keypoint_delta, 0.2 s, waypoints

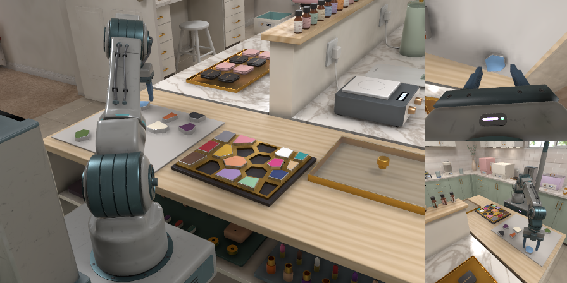R -277 565 1397, 2 98 21, -99 0 12, 63. Camera 609, -3 47 88, 100 5 0

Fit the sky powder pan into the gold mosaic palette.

R500509501
